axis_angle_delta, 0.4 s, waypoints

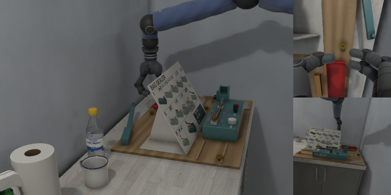R 1032 -260 112, -1 0 -100, 97 24 -1, 29, tips 0 -26 159, 15 25 160, -15 25 160. Base. Camera 119 1112 657, 54 -78 -32, -83 -56 -3

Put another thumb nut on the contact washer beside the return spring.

position: -0.1 0.0 -9.5; rotation: 0.37 -0.86 0.36 0.4; gripper: 2.9; thumb: 0.0 0.0 0.0; index: 0.0 0.0 0.0; middle: 0.0 0.0 0.0
